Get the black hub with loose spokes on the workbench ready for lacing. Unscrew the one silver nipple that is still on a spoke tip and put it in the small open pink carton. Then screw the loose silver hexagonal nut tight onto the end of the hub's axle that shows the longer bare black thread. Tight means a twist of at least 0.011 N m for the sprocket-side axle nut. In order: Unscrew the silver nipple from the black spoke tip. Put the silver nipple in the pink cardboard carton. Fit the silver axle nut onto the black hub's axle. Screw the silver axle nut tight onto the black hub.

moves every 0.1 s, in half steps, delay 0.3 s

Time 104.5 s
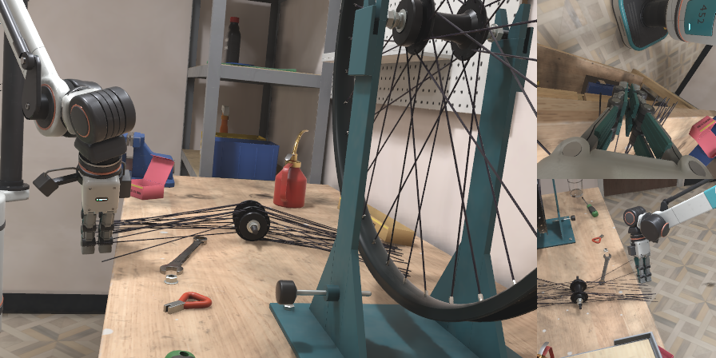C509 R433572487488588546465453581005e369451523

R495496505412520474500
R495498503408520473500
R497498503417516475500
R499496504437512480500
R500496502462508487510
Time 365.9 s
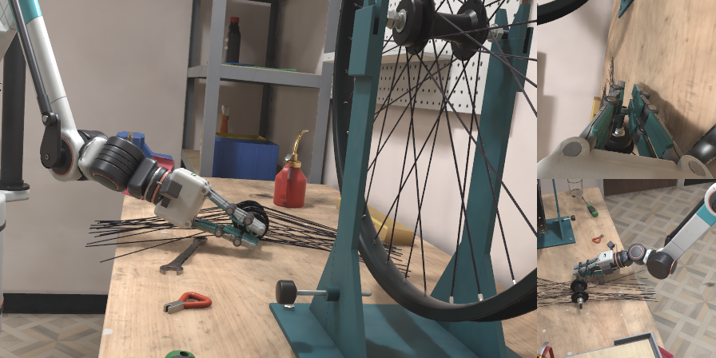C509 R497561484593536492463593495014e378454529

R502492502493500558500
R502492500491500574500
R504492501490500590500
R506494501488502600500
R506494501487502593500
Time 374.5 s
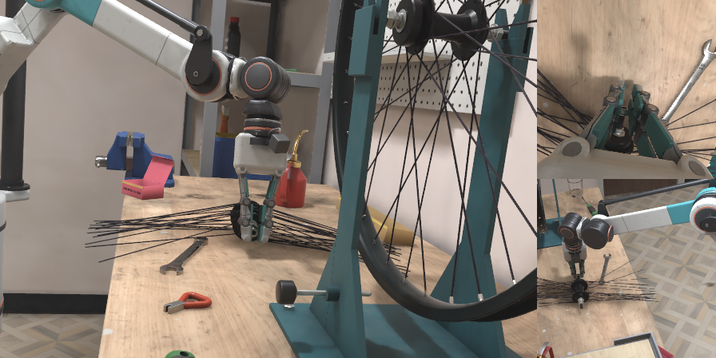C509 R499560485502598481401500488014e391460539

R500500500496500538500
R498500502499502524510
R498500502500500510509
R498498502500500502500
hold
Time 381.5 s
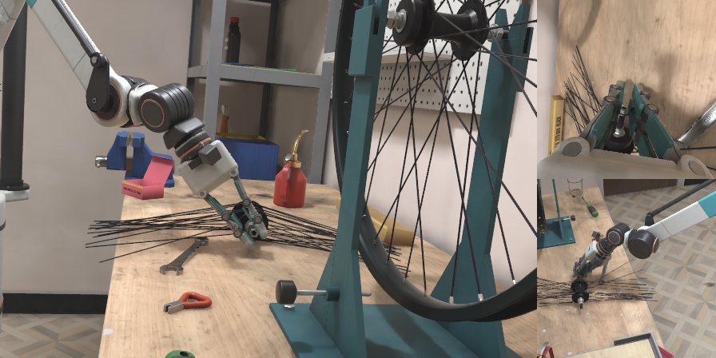C509 R498561485557581489418556490014e373447538

R504496501490502572500
R504498501492502562500
R504500501494500556500
R502500500496500546500
R502500502496500536500
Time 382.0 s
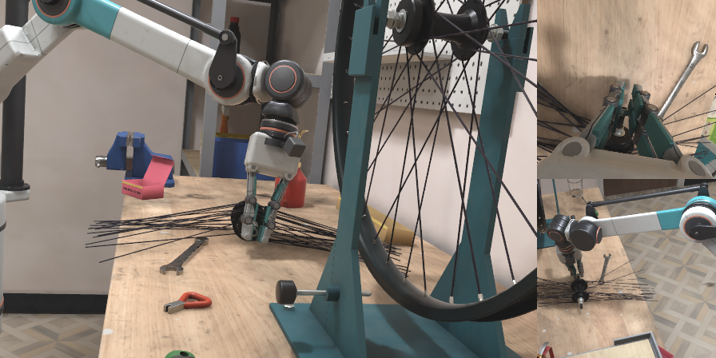C509 R500560485482596478403479488014e398467538

R498500502497500522510
R498500502500500510509
hold
hold
R498500500501500488500
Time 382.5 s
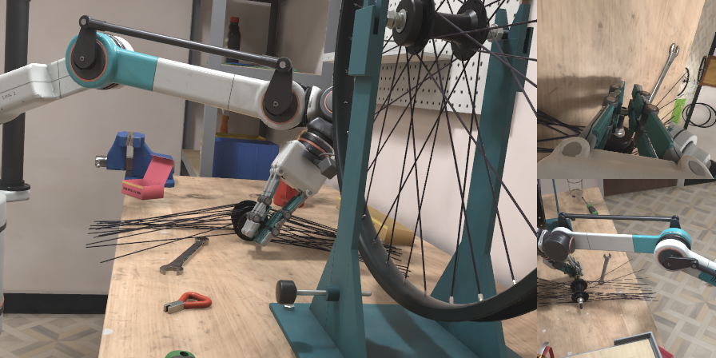C509 R501560485451584475415448490015e415495537

R496498499504500472500
R492494498505500460500
R492494498506500456500
R492494500507500450500
R492496500508500438500
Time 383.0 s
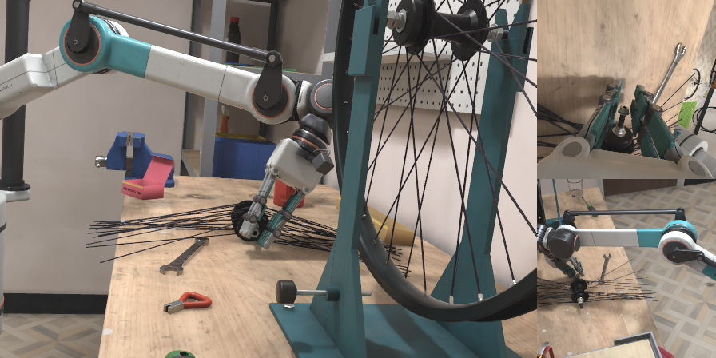C509 R501560485458588476411455489023e412488537

R490494498510500430500
R492494498511500423500
R492500498511500406500
R490500498513500396500
R488498497511500404500
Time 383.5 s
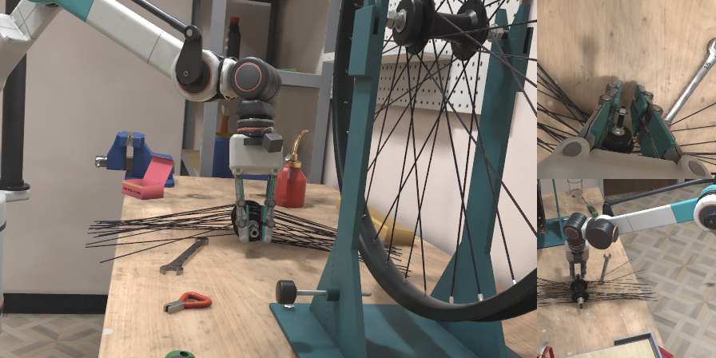C509 R499560485516597483402514488023e388458539

R491500496511500416500
R495502497509500432500
R497500497507500452477
R498500500502500474500
R498498500500500490500
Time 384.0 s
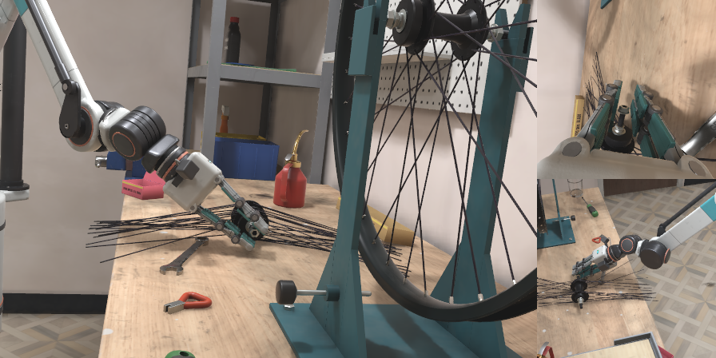C509 R498561485581557491442581493023e374449535

hold
hold
R498496500499500514500
R498494500496500534500
R500494502494500554500
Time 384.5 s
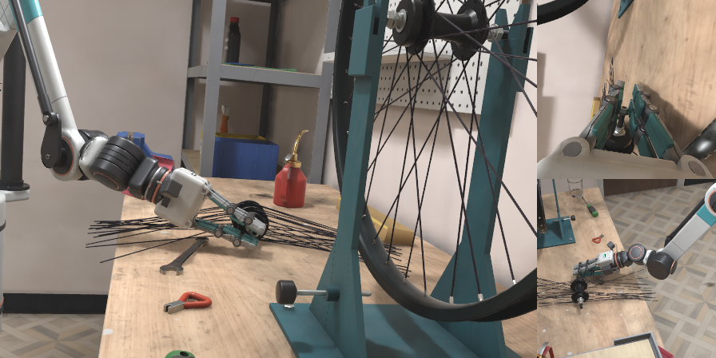C509 R497561485593537492463593495016e378454529

R502492502492500570500
R504492501489500584500
R506492501488500598500
R506494501488502598500
R506494501489502586500
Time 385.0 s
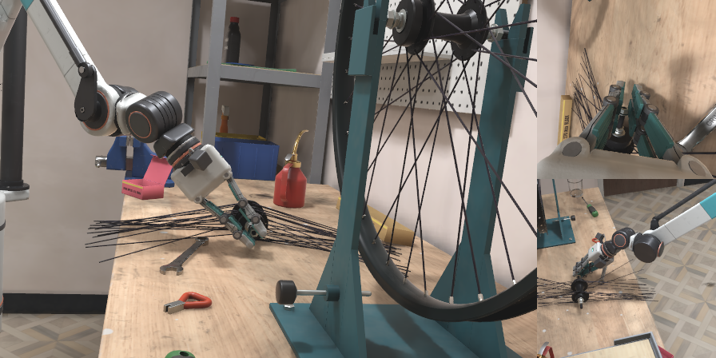C509 R498561485565575489424565490014e373447537

R506494501489502575500
R504496501491502568500
R504498501493502560500
R502500500494500554500
R502500502495500542500
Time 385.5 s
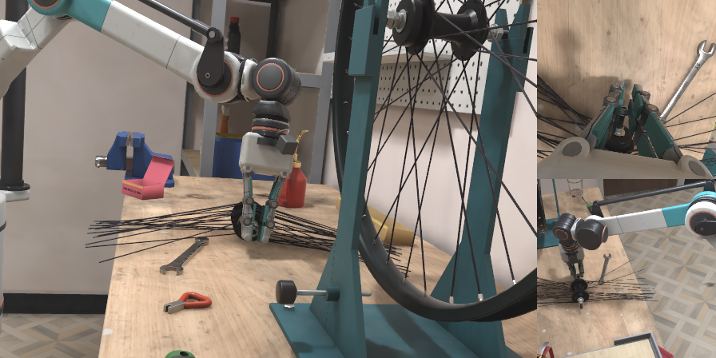C509 R500560485489597479402486488014e394463538

R500500502497500530510
R498500502498500518509
hold
hold
hold
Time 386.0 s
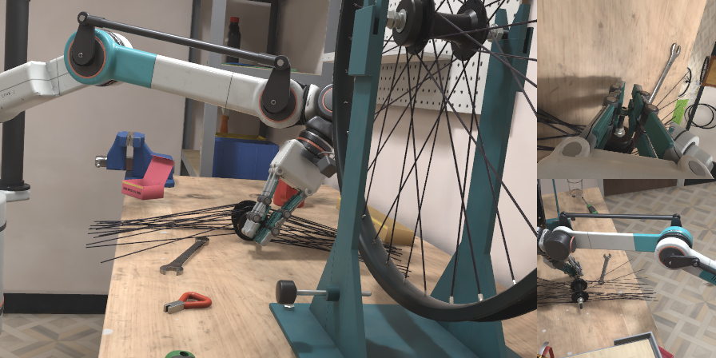C509 R501560485451584475415448490014e414493537

hold
R496498499502500480500
R494496499504502462500
R490492500506502456500
R494496499506500454500
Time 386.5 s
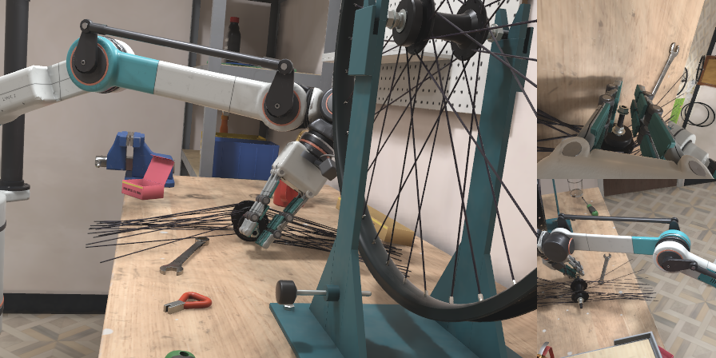C509 R501561485452584475415448490023e416497537

R494498499508500444500
R492496498509500434500
R490492498508500428500
R492496498511500414500
R490500498513500398500
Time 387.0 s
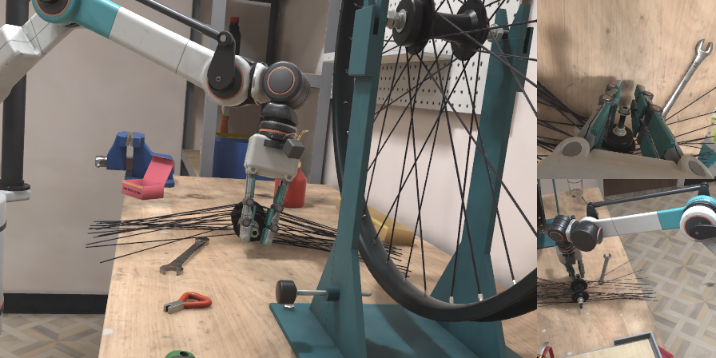C509 R500561485495598481401493489023e397466538

R488500497513500398500
R490498498510500410500
R495500497509500424500
R495502497507500442500
R496502499504500462477
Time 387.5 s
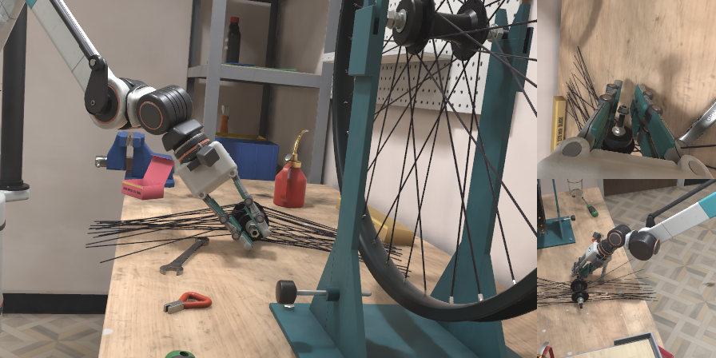C509 R498561485572569490430571492023e373447538

R496500499502500482500
hold
hold
R498496500499500506500
R500496500497500522500
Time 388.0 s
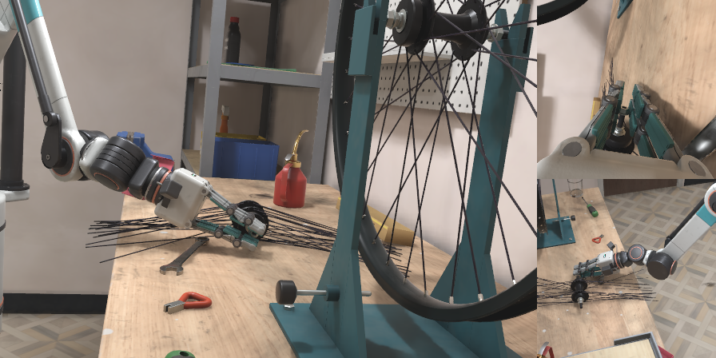C509 R497562485593537491463593496016e378454529

R500494500497500542500
R502494500494500564500
R502492500491500578500
R503492503489500592500
R506492501488500600500
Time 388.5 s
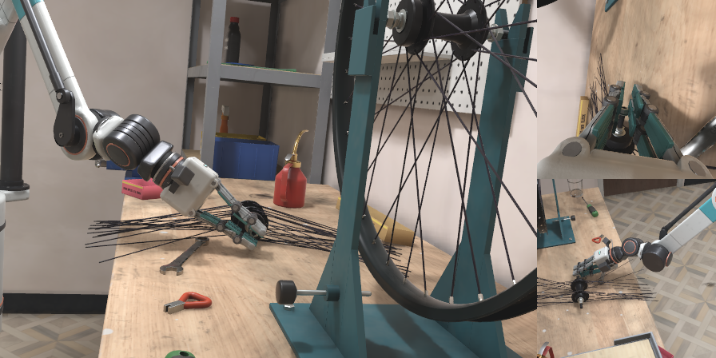C509 R498561485581558491442581493014e375450533

R508494502488502591500
R506494501491502578500
R505496503492502572500
R503498503492500564500
R503500503494500556500
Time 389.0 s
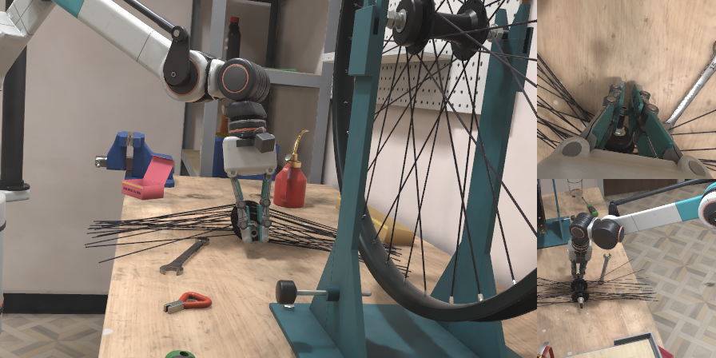C509 R499560485509598482401507488014e386455539

R502500502495502548500
R502502502498500536500
R502502502499500524510
R500500502500500510509
R498500502
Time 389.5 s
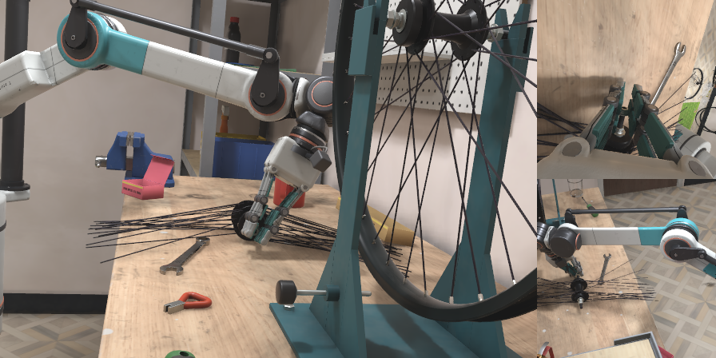C509 R501560485457587476412454490014e411486537

hold
R498500500502500492500
R498498500504500474500
R494496499505500460500
R490494500506500456500
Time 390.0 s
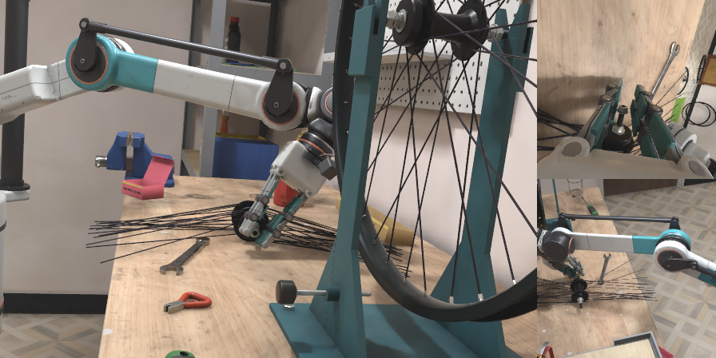C509 R501560485451584475415448490023e415496537

R492494498507500450500
R494496499507500440500
R492496498507500432500
R492496500509500424500
R490498500513500407500
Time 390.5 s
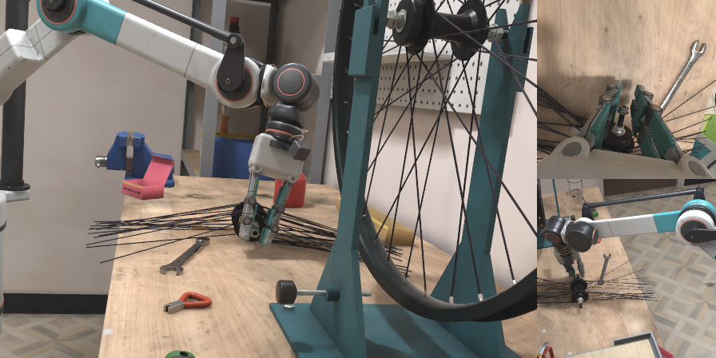C509 R500560485488597480402486488023e400470538

R490500498513500396500
R488498497511500404500
R492500498511500414500
R495502497508500430500
R495502497505500450477
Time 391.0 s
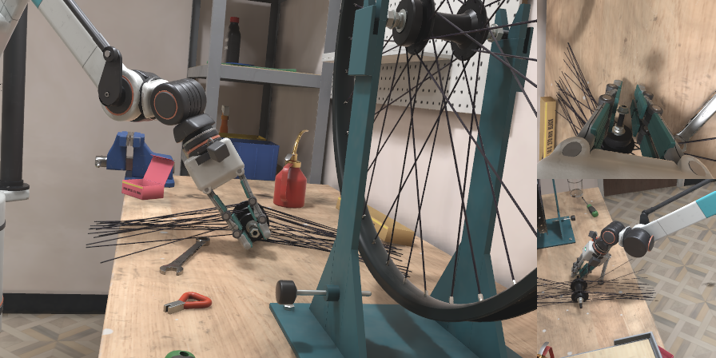C509 R498561485557581488418557491023e374448539

R496500499505500470500
hold
R500496500500500498500
hold
R500498500499500512500
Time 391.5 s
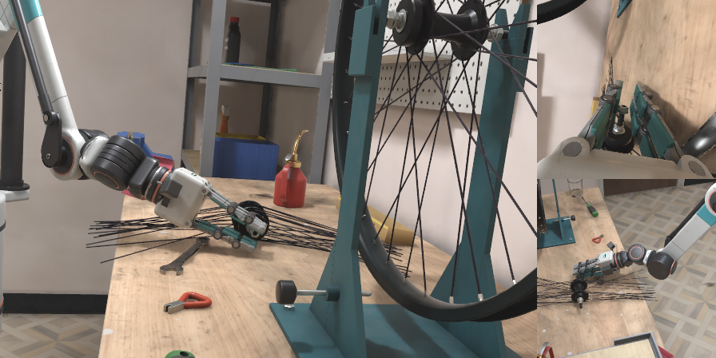C509 R497562485593537491463593496016e378454530

R500496500497500532500
R500494500494500552500
R502492502493500568500
R503492503489500584500
R506494501489500596500
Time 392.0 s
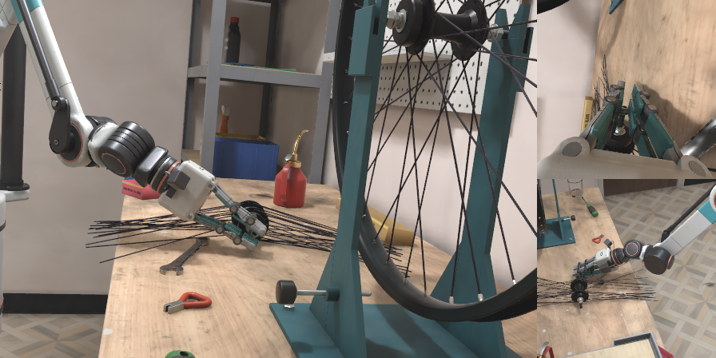C509 R498561485588547491453588495014e376451532

R506494501488502598500
R506494501488502588500
R506496501489502577500
R504498501491502568500
R504498501493502560500
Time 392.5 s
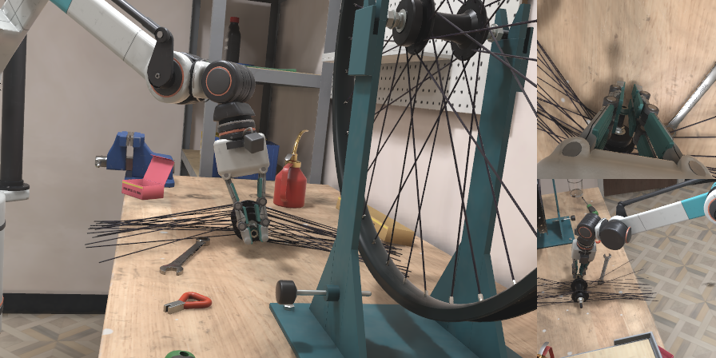C509 R499560485518597484402516488014e382453539

R502500502494500554500
R502500502496500544500
R500500502497502532510
R498500500498502518509
hold
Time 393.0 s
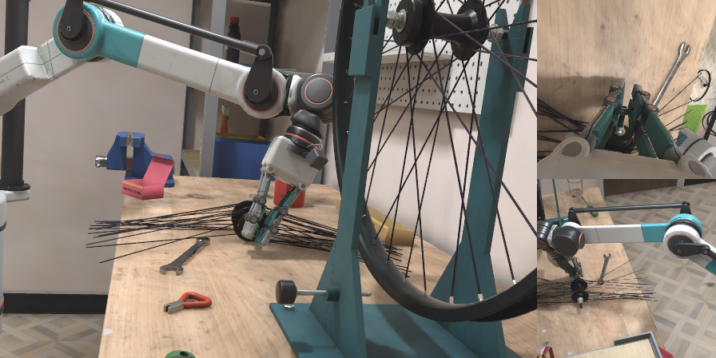C509 R501560485461589476410458489014e408482537

R496498501
hold
hold
hold
hold
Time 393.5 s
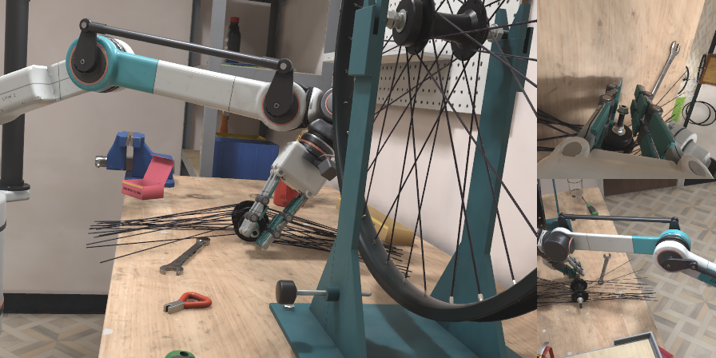C509 R501560486451583476416447491023e415496537

R497496497502498482500
R497494497504498464500
R490490498506498456500
R492492498506498454500
R494496499506500444500
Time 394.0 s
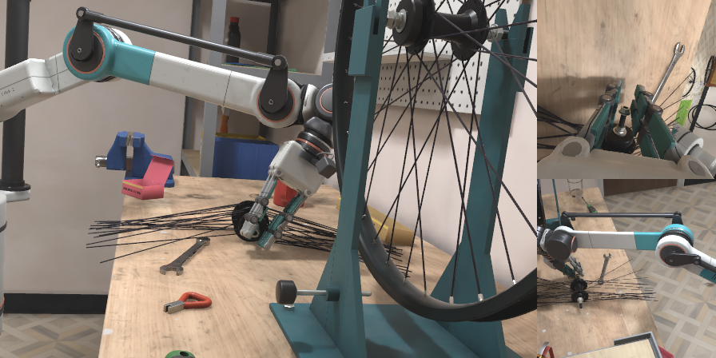C509 R501561485458588476411455489023e413491537

R494496499509500434500
R490494498510500428500
R490496498511500414500
R490500498513500398500
R488498497515500399500
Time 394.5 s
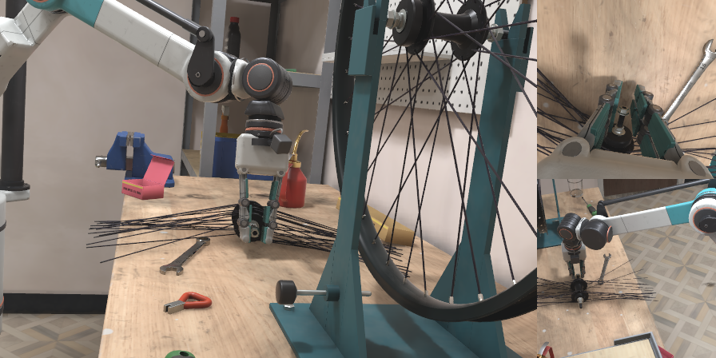C509 R500560485502598481401499487023e391461539

R490498498512500410500
R495502497509500424500
R497502497507500442500
R496500499504500462477
R496500499502500482500
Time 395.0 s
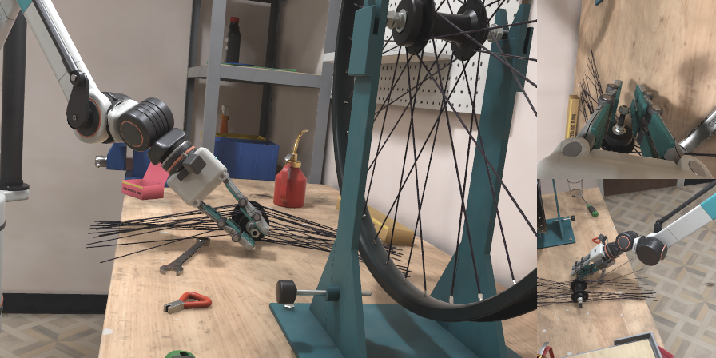C509 R498561485581558491442581493023e373448536

hold
hold
R498496500501500506500
R500494500499498522500
R500494500495498542500
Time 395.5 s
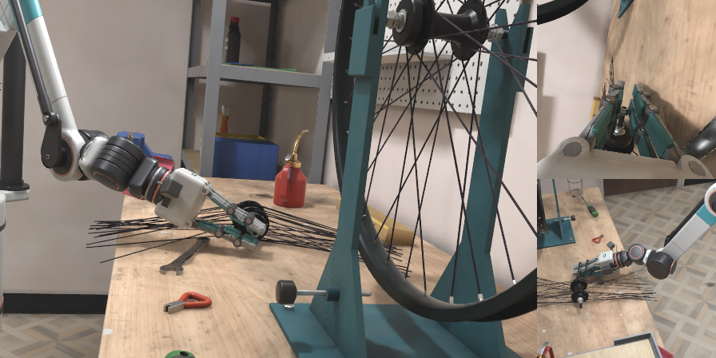C509 R497561485593537492463593495016e378454529

R502492502492500562500
R502492502491502578500
R503492503488502591500
R506492501486500599500
R506492501488502591500
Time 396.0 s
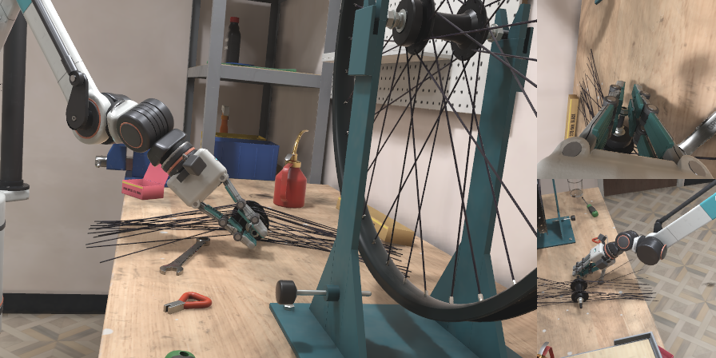C509 R498561485572569491430571491014e373448536

R506494501488502579500
R504496501490502572500
R504498501492502564500
R504500501494500556500
R502500502493500548500
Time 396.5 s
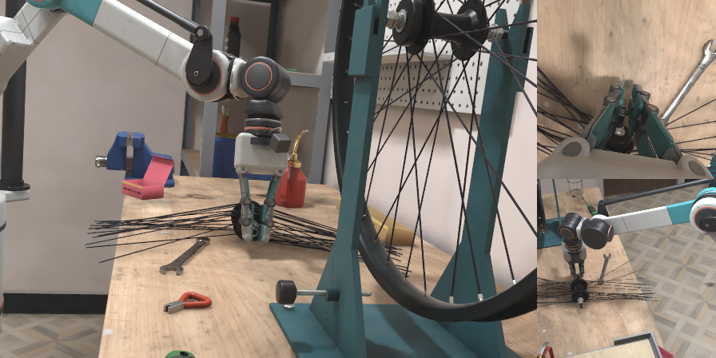C509 R500560485496598480401493487014e391460539

R500500502496500538500
R498500502497500524510
R498500502500500510509
hold
R498498500500500500500
